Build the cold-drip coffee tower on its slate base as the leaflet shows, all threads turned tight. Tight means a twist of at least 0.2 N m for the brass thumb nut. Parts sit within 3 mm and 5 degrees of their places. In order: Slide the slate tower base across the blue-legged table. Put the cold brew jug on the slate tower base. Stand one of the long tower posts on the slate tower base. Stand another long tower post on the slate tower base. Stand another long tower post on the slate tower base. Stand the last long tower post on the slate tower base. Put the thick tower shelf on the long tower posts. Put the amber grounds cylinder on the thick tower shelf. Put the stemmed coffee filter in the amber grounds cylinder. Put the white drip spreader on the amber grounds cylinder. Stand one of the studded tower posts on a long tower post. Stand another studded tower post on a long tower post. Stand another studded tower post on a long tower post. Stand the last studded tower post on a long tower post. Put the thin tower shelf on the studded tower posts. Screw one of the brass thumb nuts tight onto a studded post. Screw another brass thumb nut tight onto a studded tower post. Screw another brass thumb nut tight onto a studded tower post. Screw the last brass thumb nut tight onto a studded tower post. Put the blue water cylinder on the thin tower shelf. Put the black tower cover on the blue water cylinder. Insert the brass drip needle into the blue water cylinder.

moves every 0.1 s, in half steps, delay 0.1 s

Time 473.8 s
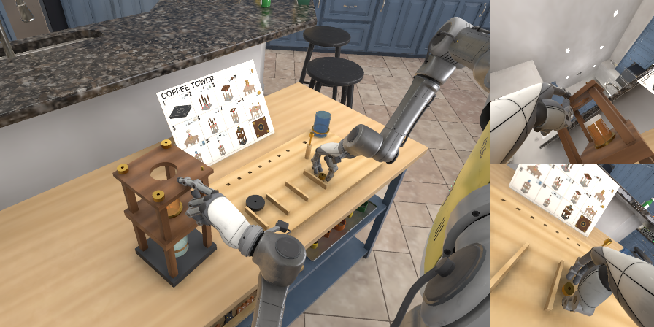C541 R569700470500600500450500587024t515531634i526570636m506571636r489543571e638586471 L472646380425549544543587476000t527415602i531381631m505456570r489460563e504648266

Rt501504500i500494500m500494500
Ri500498500m500498500
Rt502517495i498490497m500492496r500500499
Rt503528490i498486495m500487494r500500497
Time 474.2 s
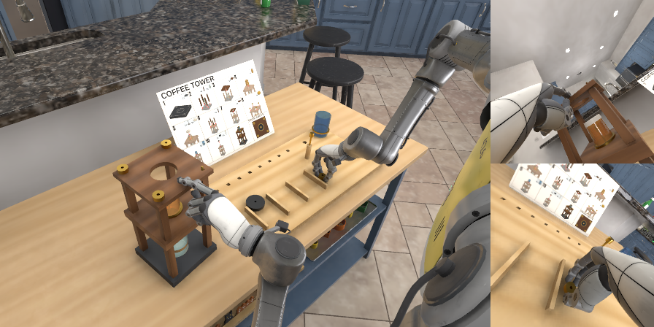C541 R569701470500600500450500587017t516534634i526566635m506568636r489544571e638586471 L472646380425549544543587476000t527415602i531381631m505456570r489460563e504648266

Rt502525491m500487494
Rt502523492r500500497
Rt502521492i498489496m499488495r500500497
R500494498t501518494i498492497m499490496r500500497
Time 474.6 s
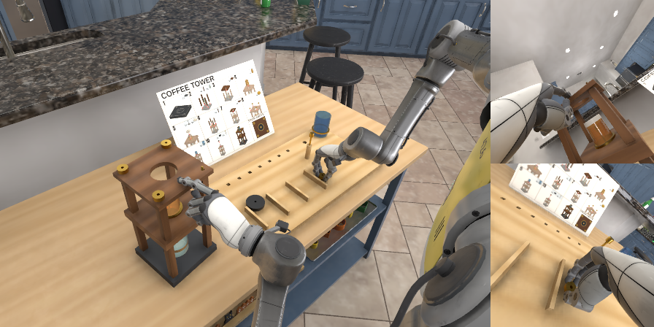C541 R569701470500600500450500587014t516535634i526564635m507567635r489544567e638586471 L472646380425549544543587476000t527415602i531381631m505456570r489460563e504648266

R500474498t501515495i498493498m499492497r500500497
R498450498t501514496r500501497 Li500520504
R490428494t501513496i498493498m500492497r500501497e504448508
R478418489500498498500t500512496
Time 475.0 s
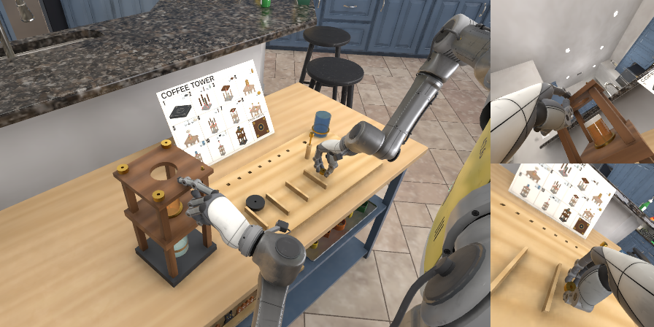C541 R568689470499600500450500587015t516535634i526565635m506567635r489545562e639580472 L472646380425549544543587477000t527415602i531382631m505456570r489460563e504648266

R463416481500490498500t500511497i499494498m500493498r500501498 Li500520505
R449420472500480500500t500511497
R435424464500474500500t500512496r500501499
R423430458500472500500t500512496i499495498m500494497r499501499 Li499520505
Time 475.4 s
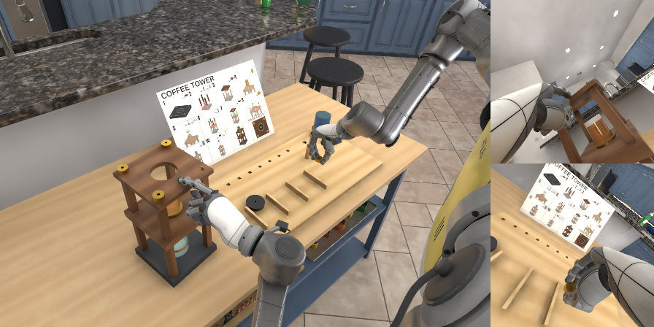C541 R558675465500600500440500580015t516534634i526565635m506567636r489546561e638571473 L472646380425549544543587477000t527415602i532382631m505456570r489460563e504648266

R417434455500472500500t500511497e454472511
R417434453500472500500t500512496
R420434451500472500500t501517495i498492498m500491497
R422434449498472500500t501520494i498491497m500490496
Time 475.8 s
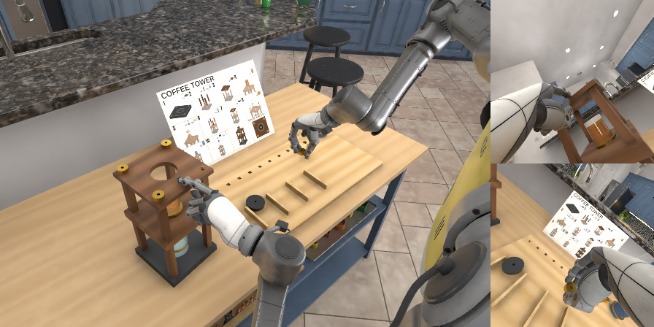C541 R541661455500600500425500566015t516534634i526565635m507567635r488546560e628566475 L472646380425549544543587477000t527415602i531382631m505456570r489460563e504648266

R424434448498472500500t501521493i498490497e444470504
R424434446500472500500t501519494i499491497e436468502 Li499519505
R424434444500472500500t500516495i499492497m499491496e434466500
R426432442500472500500t500514496i499493498m499492497e436464498
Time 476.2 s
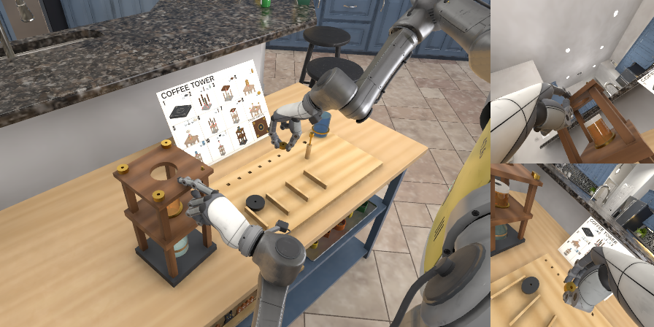C541 R525648444500600500413500549015t516535634i526564635m507567635r488546560e615560476 L472646380425549544543587477000t527415602i531381631m505456570r489460563e504648266

R428432442500472502500t500513496i499494498m499493497e436460494
R430434442500472500500t500512496i499495498e434464490
R430432440500472500500t500512496e434460488
R430432438500472500500t500511497m500494498e432456484
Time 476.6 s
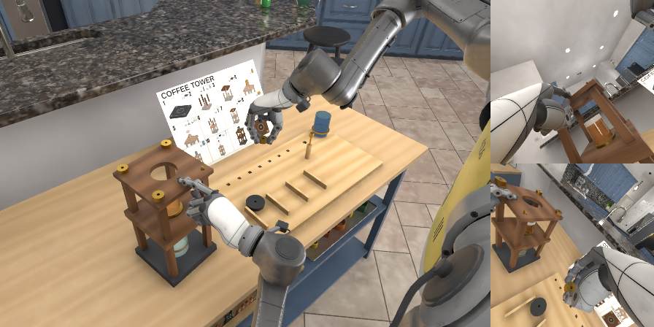C541 R510634432500600500405500530015t516534634i526565635m506567635r488546560e601551474 L472646380425549544543587476000t527415602i531381631m505456570r489460563e504648266

R432434436500472502500t500515496i498494498m500492497e431452478
R434434432500472502500t501518494i498492497m500491496
R436434434500472500500t500518494
R436434432500472500500t500517494
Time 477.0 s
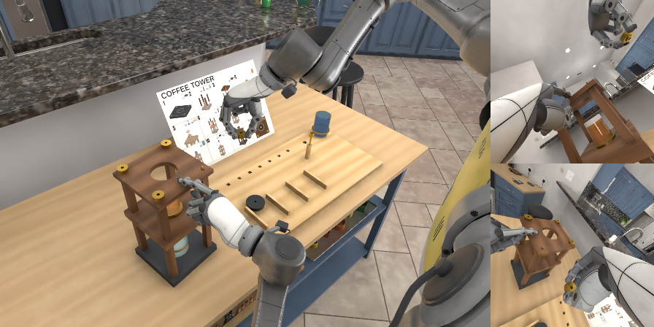C541 R495620419500600500401500510015t516535634i525565635m506567635r488546560e587541469 L472646380425549544543587476000t527415602i531381631m505456570r489460563e504648266

R438434430498472500500t500517495i499492498
R440438430498472502500t500517495e439450458
R444458434500472502500t500518494
R450488442500474502500t500517495i498493498
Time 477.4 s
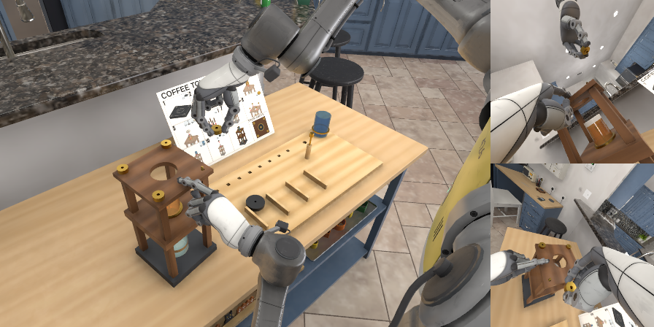C541 R482609404500600500401500489015t516534634i526564635m507567635r488546560e574531461 L472646380425549544543587476000t527415602i531381631m505456570r489460563e504648266

R467528461500484500500t500514496i499494498m500492497
R485558479t499513496m500493497
R496560494t499511497i499495498m500494498
R502544500t499511497i499496499
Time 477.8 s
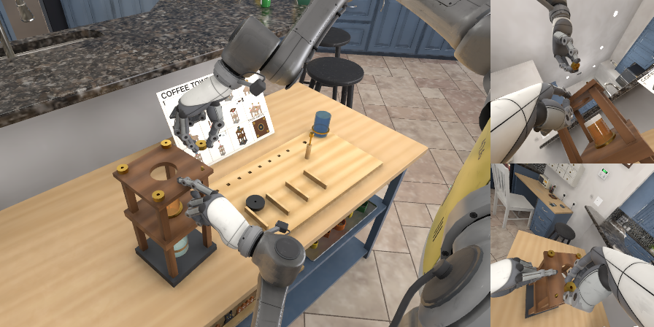C541 R477617398501600500402501482015t516534634i526564635m507567635r488546560e566538459 L472646380425549544543587476000t527415602i532381631m505456570r489460563e504648266

R502522500t499510497m500495498
R502506500500500502500t499510497i499496499
Rt499509498
Rt499508498i499496499
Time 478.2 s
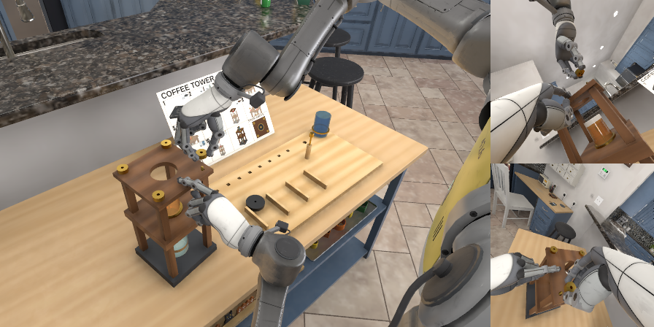C541 R477620399500600500402500482016t516534634i526565636m507567636r488546560e566541459 L472646380425549544543587476000t527415602i531381631m505456570r489460563e504648266

Rt499508498
Rt499509498i499497499
R502500500t499508498m499496499 Li498520506
R504500500t499508498
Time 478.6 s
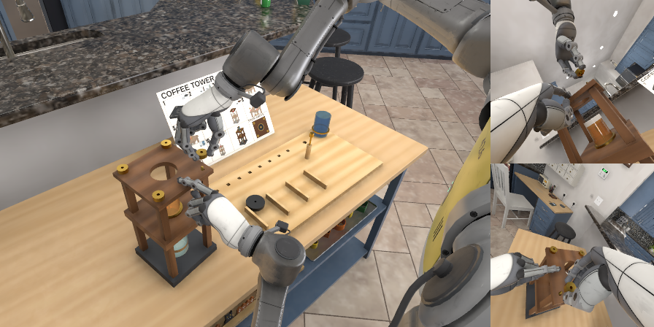C541 R477620399500600500402500482016t516534634i525565636m507567636r488546560e566541459 L472646380425549544543587476000t527415602i531381631m505456570r489460563e504648266

Rt499507498
Rt499507498i500498499m500496498r500500501 Li499518505
Rt499506498
Rt498506498
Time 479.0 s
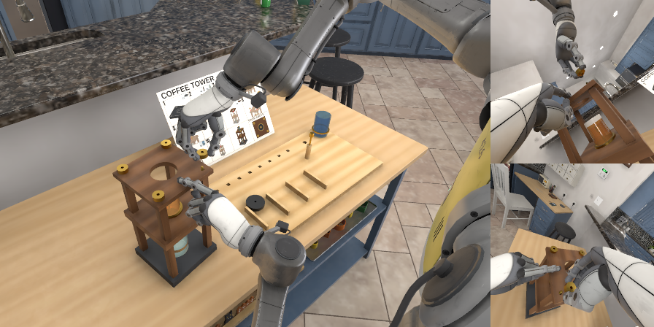C541 R478620399500600500402500482016t516534634i526565635m506567635r488546561e566542460 L472646380425549544543587476000t527415602i531381632m505456570r489460563e504648266

Rt499510497i499496499m500495498
Rt499516495i499493498m500493497
Rt500519494i499492497m500491496 Li499518504
Rt500518494
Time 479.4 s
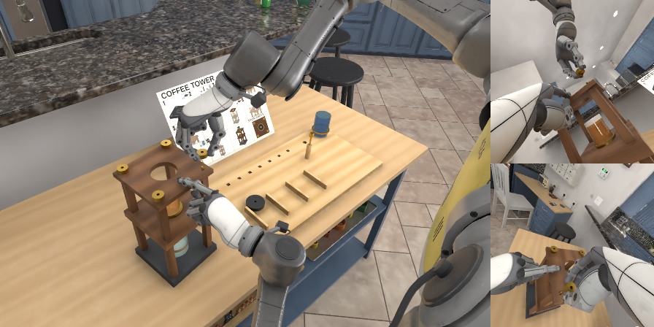C541 R478620399500600500402500482015t516535634i526565635m506567635r488546561e566542460 L472646380425549544543587476000t527415602i531381632m505456570r489460563e504648266

Rt500518494r500500499
Rt499518494 Li499519504
Rt500519494i498492498m500490496
R500506498t500519494
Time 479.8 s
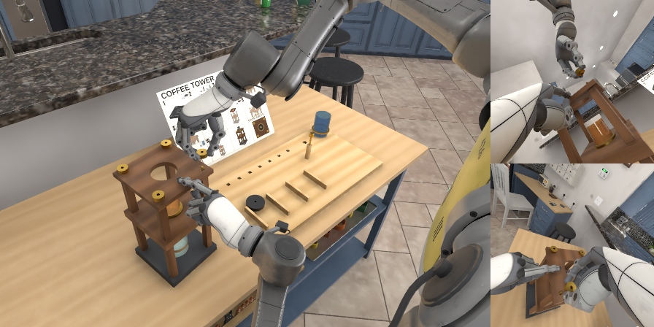C541 R478620399500600500402500482015t516535634i526564635m507567635r488546560e566542460 L472646380425549544543587476000t527415602i531381631m505456570r489460563e504648266

R500520496t500519494
R498528496t499517494e488522498
R500528498t499515496i499493498m499492497e490518498
R500518498t499513496i499494498m499493497
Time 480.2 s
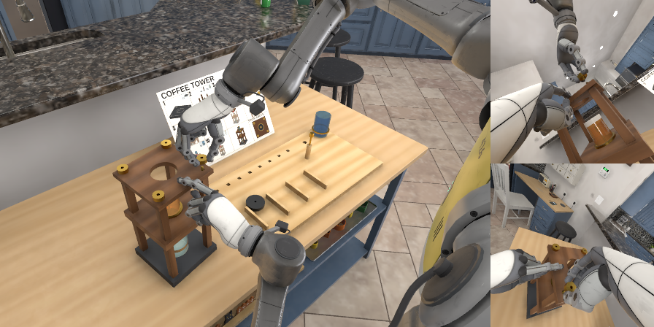C541 R477625398500600500402500482015t516535634i526564635m507567635r488546560e565545459 L472646380425549544543587476000t527415602i531382631m505456570r489460563e504648266

R502508498t499512496i499495498
Rt498510497i499496498m500495498 Li499519505
Rt498510497
Rt499512497i499495499m500493498
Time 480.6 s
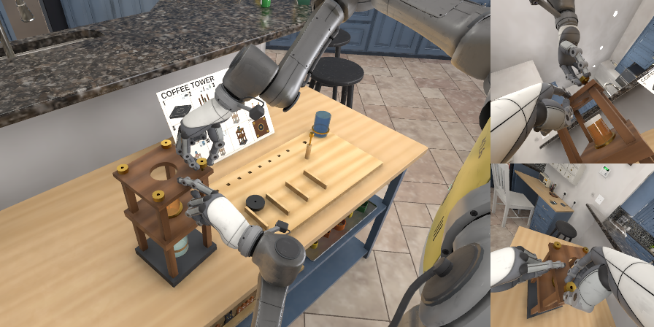C541 R477627398500600500402500482015t516534634i526565635m507567635r488546560e565546459 L472646380425549544543587476000t527415602i531381631m505456570r489460563e504648266

R502500498t499516495i498493498m500491497
R502504498t499517495
R500506498t499515496
R500508500t499513496i499495498m499493497
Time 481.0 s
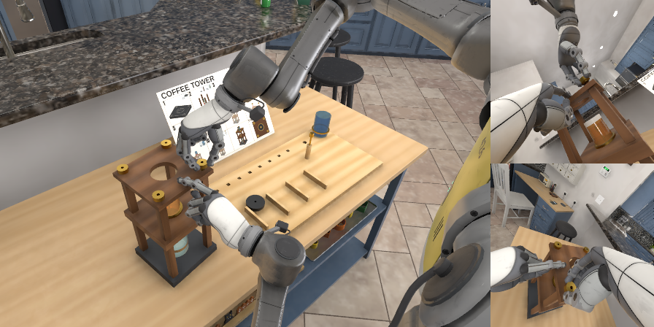C541 R477627398500600500402500482015t516534634i526565635m507567636r488546560e564547459 L472646380425549544543587476000t527415602i531381631m505456570r489460563e504648266

R502506500t499511497m499494498
Rt498509497i500496499m500495498
Rt498509497i500497499m500495498
Rt498509497
Rt498510497i499496499m500494497 Li499520506
R500500500500526500500t499514496i498494498m500492497
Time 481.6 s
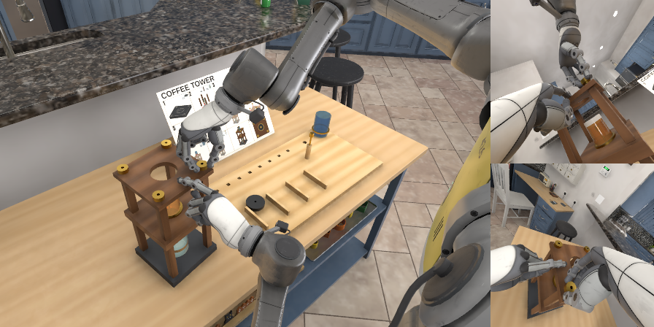C541 R477628398500600500402500482016t516534634i526565635m507567636r488546560e564548460 L472646380425549544543587476000t527415602i531381631m505456570r489460563e504648266

R500498500500570498500t499517495i498493498m500491496
R500498500500602498500t499517495e449524468 Li499519505
R500498498502614500500t499517495i499493498e428514446 Li499518505
R502498496502616500500t499516495
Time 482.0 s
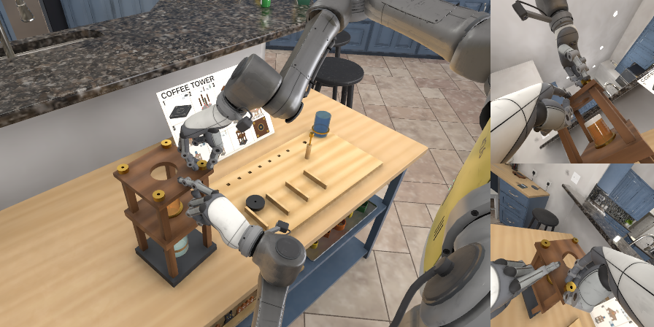C541 R477628398501600499406501534015t516535634i526565635m507567635r488546560e555552454 L472646380425549544543587476000t527415602i532381631m505456570r489460563e504648266

R504500496502616500500t499514496i499494498m499492497e420512425
R502500496504614498500t499507498i499497499m499496498
R502500496504614498500t500499500i499500500m500499500e427504414 Li498518504
R502502496502590498500m501500500e446490430
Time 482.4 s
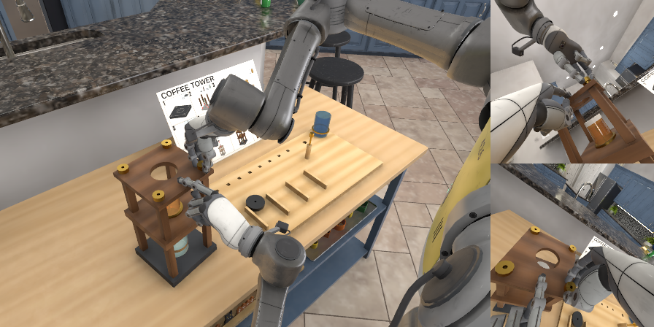C541 R477628398499600499462501593016t516534634i526565635m507568635r488546560e541555439 L472646380425549544542587476000t527415602i532381631m505456570r489460563e504648266

R500500498502546498500t500499500i500501500m501500500
R502500502502488498500t500499500m500500499 Li498519504
R504500502502432498500i500501500m500500499e527482533
R506498502500398500500t499495500i500505500m500504500r500500501
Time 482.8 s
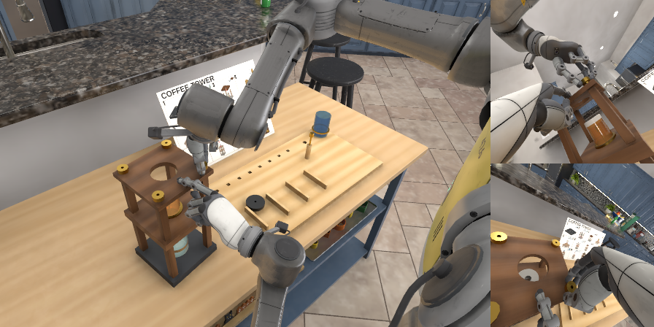C541 R477629398500600500470500596019t516533634i526567636m507570635r488546560e540552437 L472646380425549544543587476000t527415602i531381631m505456570r489460563e504648266

R506496500500388500500t499495500i500507500m500506500r500498505
R506496502498386500500m499504500r501497507
R504498504498384500500m499501500r501498507
R500498504498384502500t501505500i500495500m500495500r501499507e580498567 Li499519505
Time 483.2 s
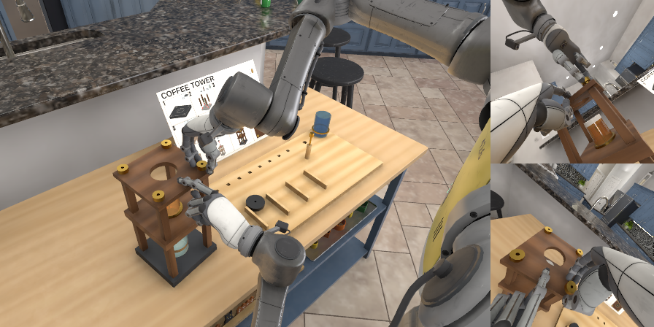C541 R477628398501600501415501552030t515528634i526573636m507575635r489544566e554550452 L472646380425549544543587476000t527415602i531381631m505456570r489460563e504648266

R500498504496384502500m500495500
R498496502496410502500i500494500m500495500r500500502
R500498500496454504500t501504500i500496500m500495500
R500500498t500508498i499496499m500496499
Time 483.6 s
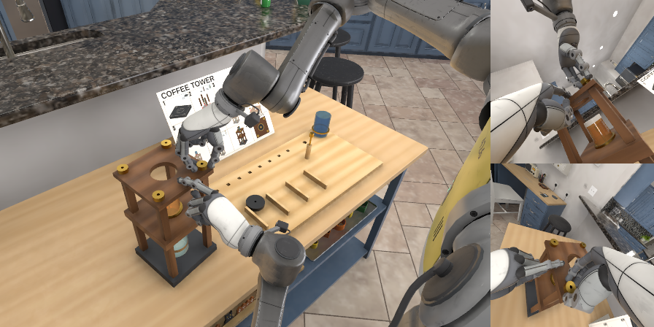C541 R477628398500600501401501484020t516532634i526567636m507569635r490543571e564547459 L472646380425549544543587476000t527415602i531381631m505456570r489460563e504648266

Rt502525491i498488496m499490495r500500497
R500500500500526500500t504537482i497482492m499483491e488506494
R500498500500570498500t503532486i497485494m499486493r500500497
R500496498500602500500t503530487i496484494m500486494r500500497e447520464 Li499519506
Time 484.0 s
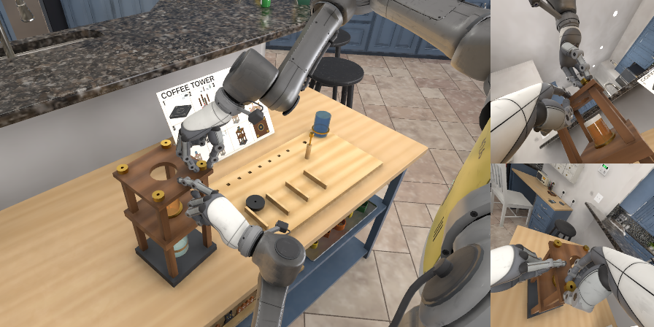C541 R477629398500600500400500495013t516536633i527565635m506566634r490543569e562549458 L472646380425549544543587476000t527415602i531381631m505456570r489460563e504648266

R500496496500614500500t502528489i496485495m500487495r500500497
R500496496502616500500t502524490i498487495m500489495r500500497e422510435 Li499520506
R502498496502616498500t501521492i498488496m499491496r500501497 Li499519505
R502498496504616498500t500511497i499494498m500495498r500500499e423512419 Li499518505
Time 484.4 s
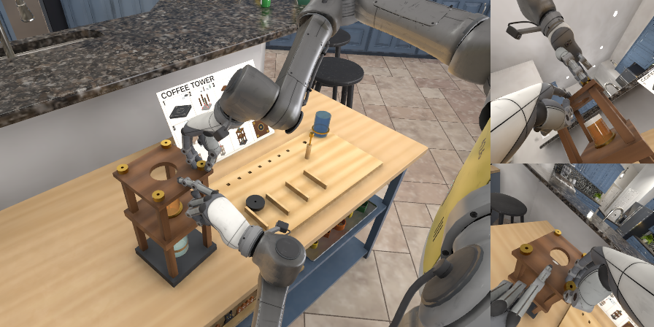C541 R477628398500600498428501569014t516536633i526565635m507566634r490543565e548553447 L472646380425549544543587476000t527415602i531381632m505456570r489460563e504648266

R502498496504616498500t500501500i499500500m501500500r500500502e429504416
R500498496504590498500t500499500i499501500e446486428
R500500498502546498500i499501500m500501500 Li498517504
R502500500502488498500
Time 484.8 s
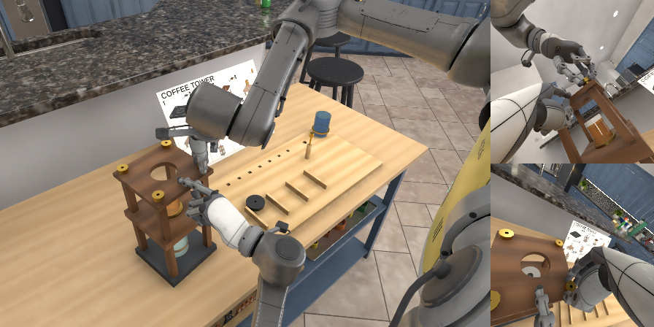C541 R477628397500600499492501600018t516534634i526568636m507569635r490544566e537552434 L472646380425549544543587477000t527415602i531381631m505456570r489460563e504648266

R504500502502434500500t500499500i500501500m500500499e529484537
R506498502500398500500t499495500i500505500m500504500e552490564 Li498519504
R506496500500386500500t499493500i500506500m500506500r500500502
R504498502498384500500i500504500r500500504
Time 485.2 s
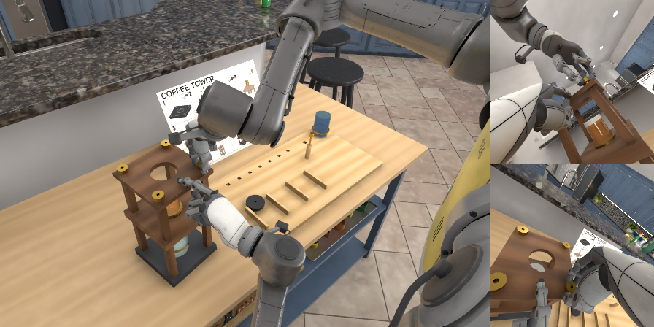C541 R477628397501600501435500576026t515530634i526572636m507573635r490544567e546550445 L472646380425549544543587476000t527415602i531381631m505456570r489460563e504648266

R502498504498384502500t500498501m500502501r500500504e582494575
R502498504498386502500t501505501i500495500m500496501r500500503 Li499519505
R500496502498386500500i500494500
R500498502496410502500t501506500i500494500m500494500e543480527
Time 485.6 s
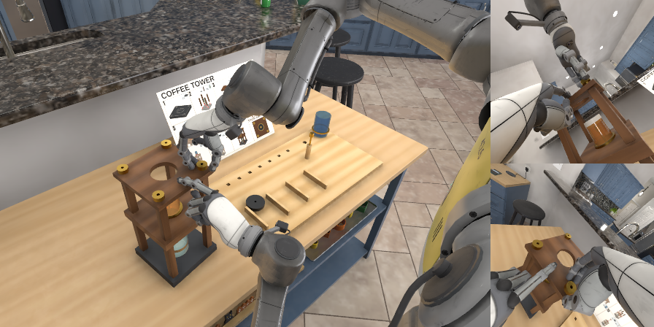C541 R477628398501600501401501513025t515530635i526571636m507573636r490543571e561547457 L472646380425549544543587476000t527415602i531381631m505456570r489460563e504648266

R498498502496454504500t500502499i500499499m500499499
R500502500t501511497i499495498m500495498r500500499
Rt502520493i498491497m500491496r500500497
R500498500498526500500t503529489i498486496m499487495
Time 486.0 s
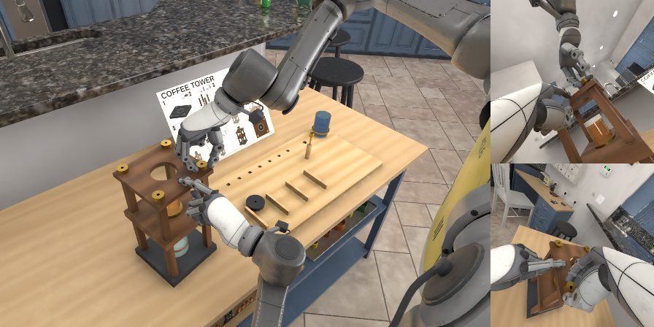C541 R477629398500600501402500482017t516534634i525566635m507568635r490544571e564545459 L472646380425549544543587476000t527415602i531381631m505456570r489460563e504648266

R500496500498570498500t504536484i497483494m499485493r500500497e472524485
R500496498500602500500t504536483i497482493m499485493r500500497
R500496496502614500500t503532486i497483494m500487494r500500497e428514444
R502496494502616500500t502527489i498486495m500489496r500500497
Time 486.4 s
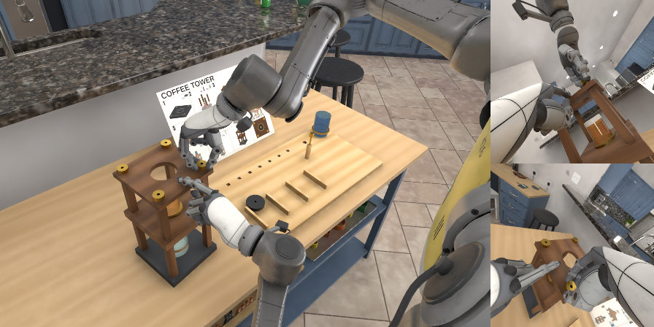C541 R477629398500600499406501534013t516537633i526566635m506566634r490544566e555550453 L472646380425549544543587476000t527415602i531381631m505456570r489460563e504648266

R502498494502616500500t502523491i498488496m500491496r500501497e420508425
R502498496504616498500t501512496i499494498m500495498r500500499
R502498496504616498500t500501500i499500500m500499500r500500502e429516418 Li499520505
R502500496502590498500t500499500i499500500m500500499e448498432
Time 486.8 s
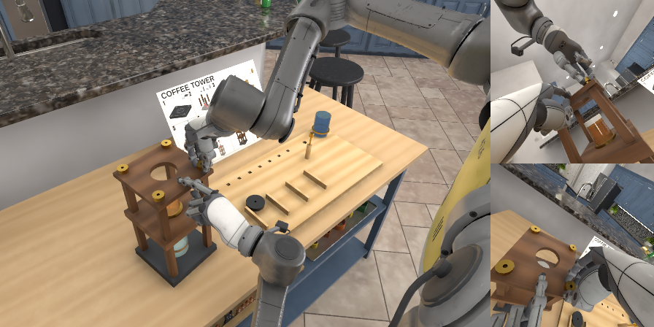C541 R477629398499600499463501593015t516536634i526567635m506567635r490544564e540553438 L472646380425549544543587476000t527415602i531381631m505456570r489460563e504648266

R500500498502546498500i499500500e471482457
R500500500502488498500i500501500m500500499
R504500502502432498500t500499500m500501500e527480533 Li498520506
R506496502500398500500t499495499i500504499m500504500
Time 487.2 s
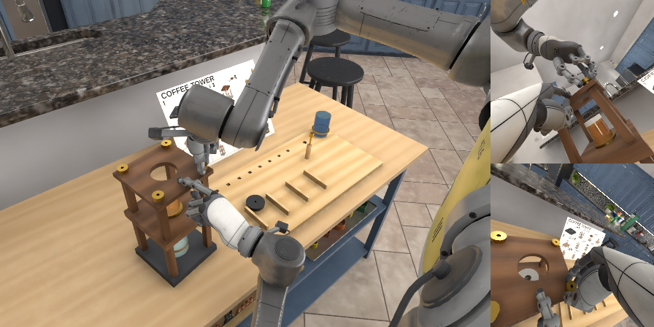C541 R477629397500600500479500598018t516534634i526569636m506568634r490544566e540549437 L472646380425549544543587476000t527415602i532381631m505456570r489460563e504648266

R506496502500388500500t499492500i500506500m500507501r500499503
R504498502498386500500t499494500i500505500m500506501r500499504 Li498519505
R502498502498384502500t500498501i500502501m500502501r500500504
R500498504498384502500t501504500i500496500m501496500r500500503e580496567
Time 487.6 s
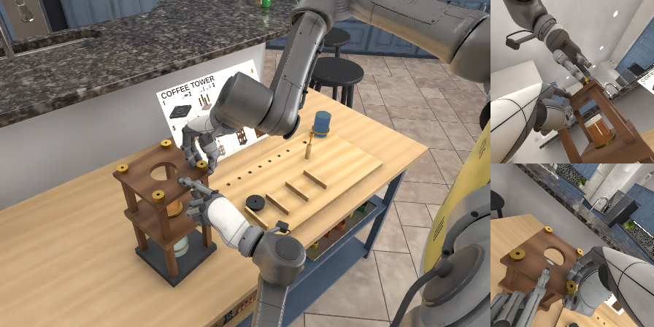C541 R477628397501600501415501552031t515527634i526574635m506575635r490543569e554548452 L472646380425549544543587476000t527415602i531381632m505456570r489460563e504648266

R500498504498386502500t501505500i500494500
R498496502496410502500t501505500i500494500m500495500 Li499519504
R498498502496454502500i500495500m500495500
R500502500t500503500m500495500 Li499518504
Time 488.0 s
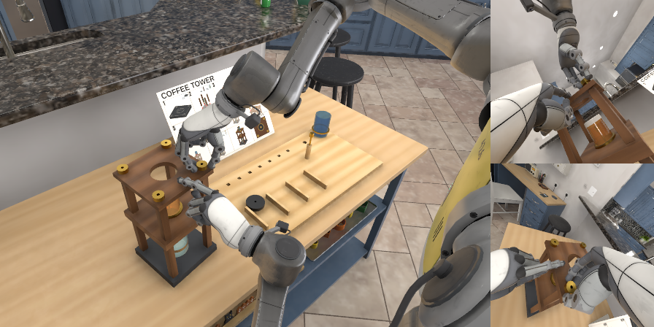C541 R477628398500600501401500484021t516532634i526568636m507570635r490543571e563544458 L472646380425549544543587476000t527415602i531381631m505456570r489460563e504649266

Rt500507498i499495498m500497498
Rt502522492i498488496m499492496r500500497
Rt503531487i497484494m499487494
Rt503528489i497485495m499488495r500500497 Li499519505
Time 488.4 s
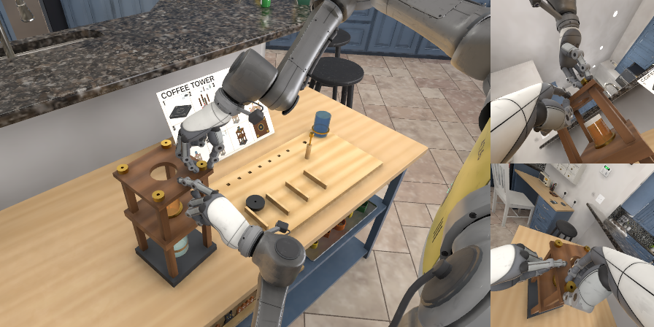C541 R477629398500600500402500482014t516535633i526565635m506566634r490543570e564545458 L472646380425549544543587476000t527415602i531381631m505456570r489460563e504649266

Rt503528489i497484494m500488495r500500497
Rt502527489i497485494r500500497
Rt502525490i497487495m500490496r500500497
Rt501522492i497489496m499492497r500500497
